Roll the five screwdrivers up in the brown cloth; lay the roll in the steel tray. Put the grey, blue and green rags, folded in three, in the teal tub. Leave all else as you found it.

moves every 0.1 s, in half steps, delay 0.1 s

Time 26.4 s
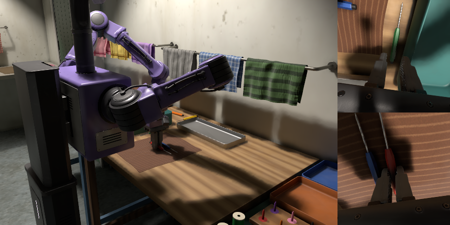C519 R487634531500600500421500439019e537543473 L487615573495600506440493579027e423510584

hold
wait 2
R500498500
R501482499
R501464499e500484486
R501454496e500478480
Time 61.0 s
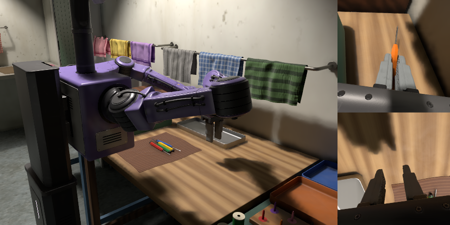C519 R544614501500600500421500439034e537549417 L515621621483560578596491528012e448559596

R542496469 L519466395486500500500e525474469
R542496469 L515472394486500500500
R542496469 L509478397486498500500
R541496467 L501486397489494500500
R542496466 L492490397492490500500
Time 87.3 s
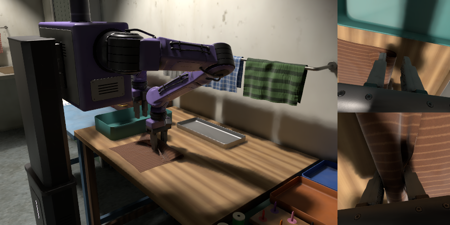C519 R490634528500600500421500439038e538535476 L469610559500600500580500560029e407542615

hold
hold
hold
hold
hold
hold
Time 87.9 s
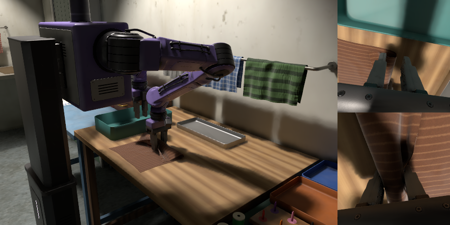C519 R490634528500600500421500439038e538535476 L469610559500600500580500560029e407542615

hold
hold
hold
hold
hold
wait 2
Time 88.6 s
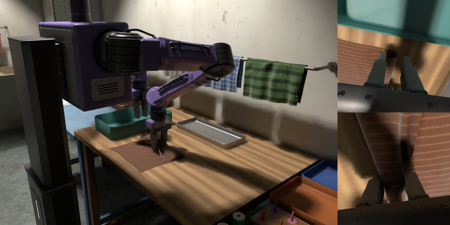C519 R490634528500600500421500439038e538535476 L469610559500600500580500560029e407542615

hold
hold
hold
hold
hold
hold
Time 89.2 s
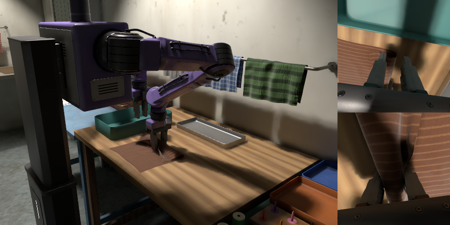C519 R490634528500600500421500439038e538535476 L469610559500600500580500560029e407542615

hold
hold
hold
hold
hold
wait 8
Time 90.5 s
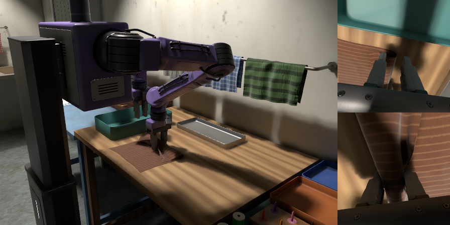C519 R490634528500600500421500439038e538535476 L469610559500600500580500560029e407542615

hold
hold
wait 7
R500500500500500500497
hold
R500500500500500500497
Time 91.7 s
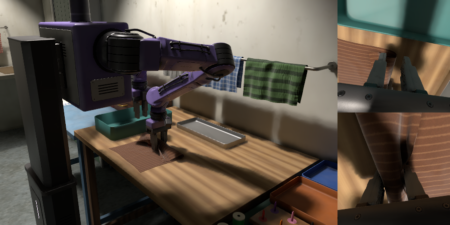C519 R490634528500600500421500439036e538535476 L469610559500600500580500560029e407542615

hold
R500500500500500500497
hold
R500500500500500500497
hold
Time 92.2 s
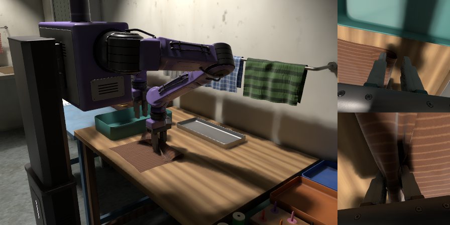C519 R490634528500600500421500439029e538535476 L469610559500600500580500560029e407542615

hold
hold
hold
hold
hold
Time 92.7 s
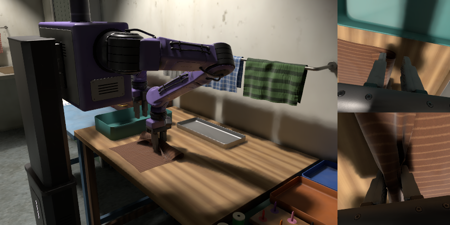C519 R490634528501600500421500439029e538535476 L469610559500600500580500560029e407542615

R507500504493500510500
R514496511485500518500
R521494515480500526500
R520494517479500527500e499514499
R521494518479500527497e499520496
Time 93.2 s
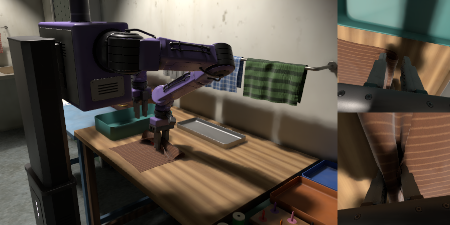C519 R492633529490599491421486440028e539535475 L469610559500600500580500560029e407542615

R521492518480500526500
R524492518480500526500
R523492517480500526500
R523494517480502526500
R520494517480502526500
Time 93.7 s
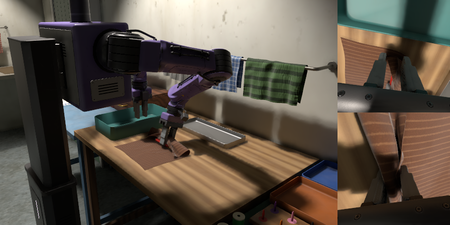C519 R497632533470592476427461444027e537540478 L469610559500600500580500560029e407542615

R517494514480500526497
R514494511480500526500
R511494508480500526500
R509496508482500524511
R507496507492500511500
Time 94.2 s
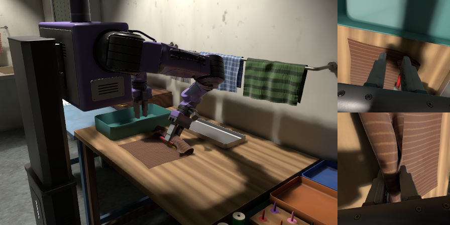C519 R501631536453581464436441451025e532544483 L469610559500600500580500560029e407542615

R509498508504500496516e501500499
R510500507514500483500e517488480
R511502508515500479508
R511500508515500479500
R514504511517500480509
